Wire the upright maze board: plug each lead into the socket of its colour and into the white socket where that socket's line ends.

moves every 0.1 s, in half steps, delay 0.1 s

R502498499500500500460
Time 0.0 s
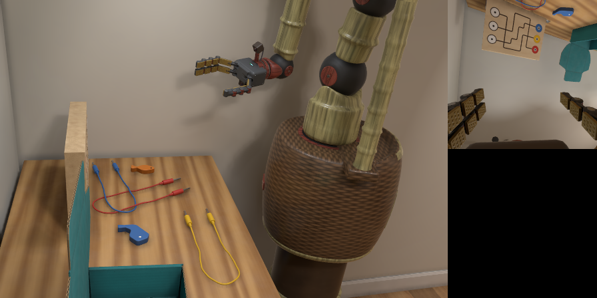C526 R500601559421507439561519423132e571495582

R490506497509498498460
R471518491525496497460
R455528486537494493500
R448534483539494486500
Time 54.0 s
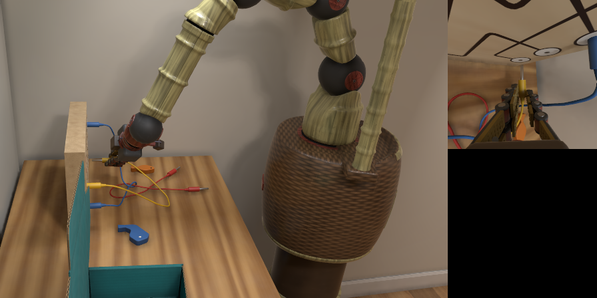C526 R435666550458568560482429568014e516529528

R494498499500498497500
R490498500500498497500
R489498498
R487496499
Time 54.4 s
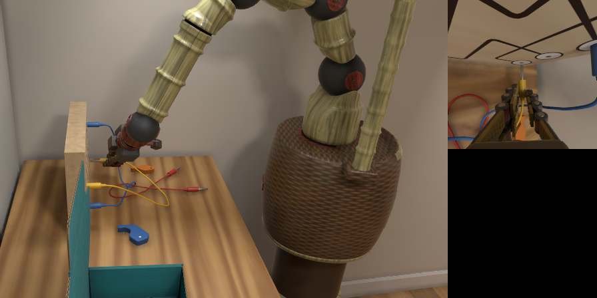C526 R433666550459569560480429568014e515529528

R486496498
R483494497
R482496496
R479496495500498503500
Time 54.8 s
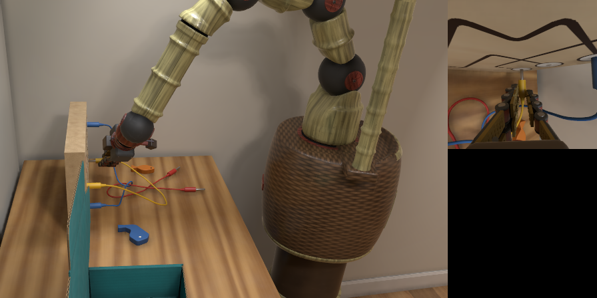C526 R430666549459569560480429568014e514531528

R476496495500496503500
R474494495500496503500
R471494491
R463494490
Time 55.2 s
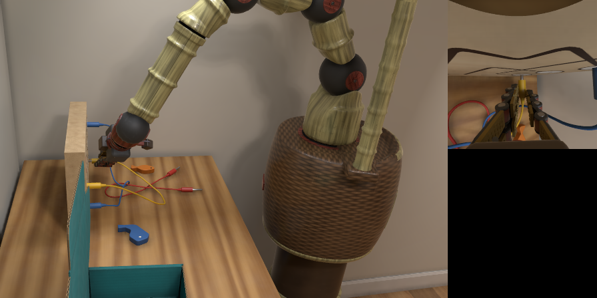C526 R427666548459568560480429567014e512532527

R464494492498496504500
R472494493
hold
hold
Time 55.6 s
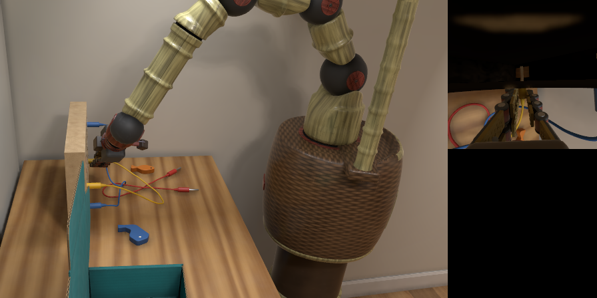C526 R424666547459568560480429567015e510534527

hold
R488494497498496504500
R494496499
R501496502498498501500
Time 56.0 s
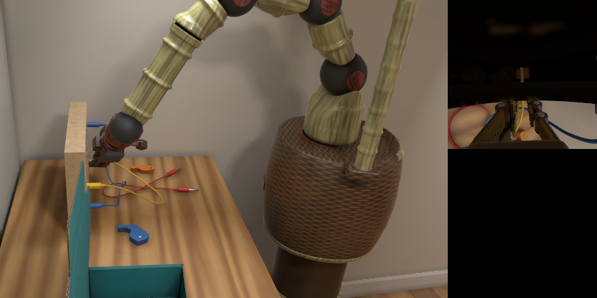C526 R424666547459568560480429567014e510534526

R508496504
hold
hold
R508496504500500500514
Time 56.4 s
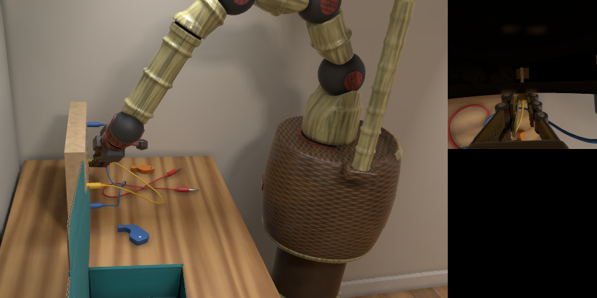C526 R424666547458569560480429568014e511533527

hold
hold
hold
hold
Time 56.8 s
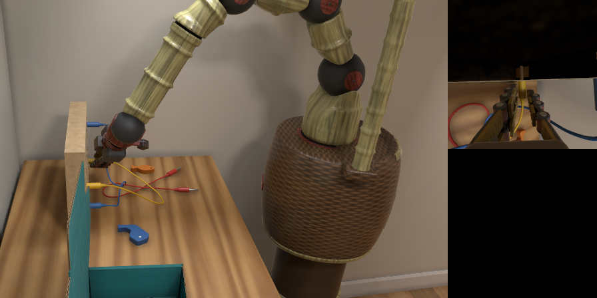C526 R425666548458569560480429568022e512533527

hold
R503496498
R516484491
R528472484
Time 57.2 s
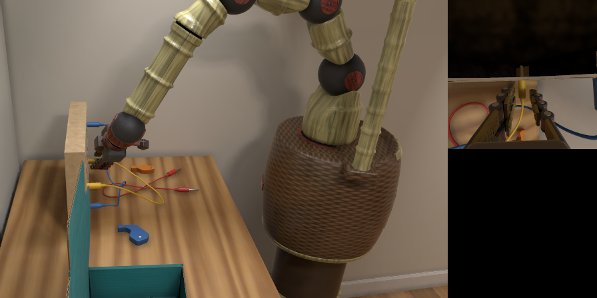C526 R425666547458569560480429568028e512533527

R542458476
R549452472
R548446470
R545442474499500498504
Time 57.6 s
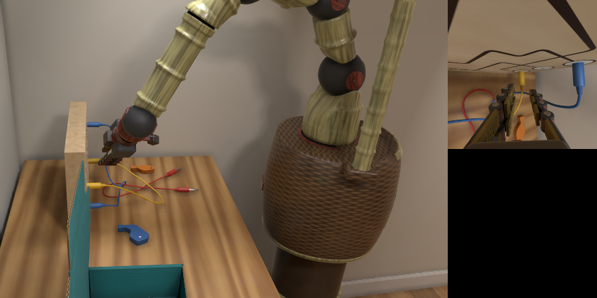C526 R433658542458568559480429568028e518526525

R539438479
R534434482
R527434485
R520438490500504500500
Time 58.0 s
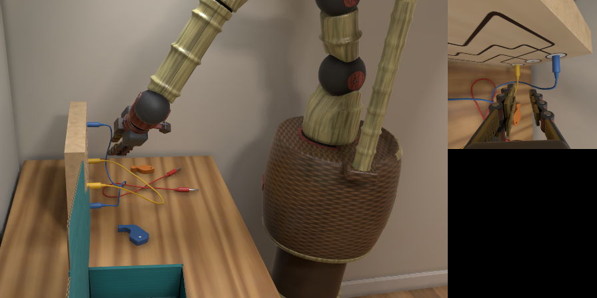C526 R441646538458569559480429568029e527516525

R514450495496514501500
R509460498492524503500
R509464498489532508500
R513466501487536512500
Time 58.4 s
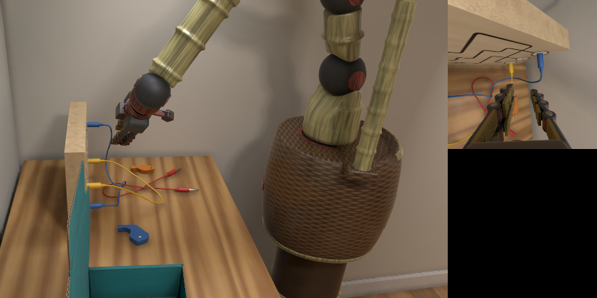C526 R443637536463570561488432572032e531510525

R517466500487538512500
R520468500488538514500
R524472499487536517500
R527476500488532521500
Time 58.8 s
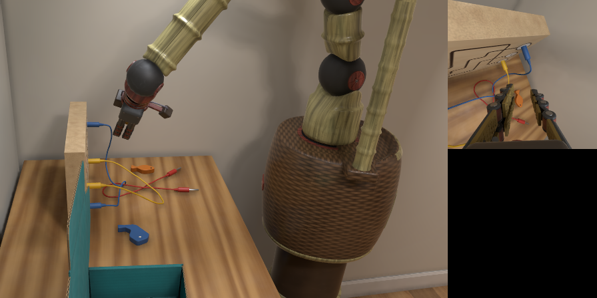C526 R446631536472573563514439578032e533507526

R532480499491530524500
R534488500491530524500
R534494500489528525500
R534498500489528525500
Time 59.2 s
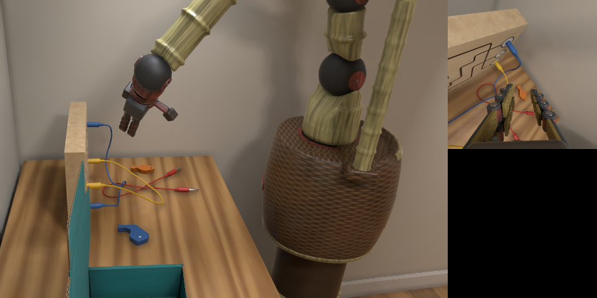C526 R452628535474573563540449576032e537505527

R536500501491528524500
R534502500489530523500
R536506501488530524500
R533504501489530525500
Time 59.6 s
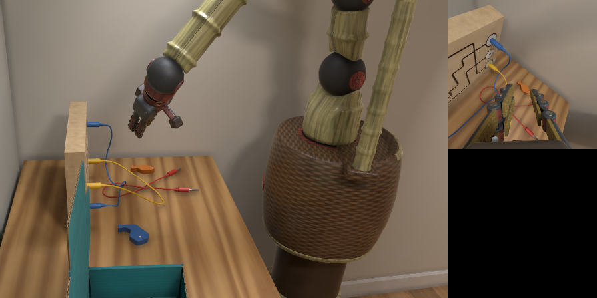C526 R459629535473573563563464569032e541504527

R534506502491528524500
R533506501489528523500
R536508501484530519500
R536508501480534517500
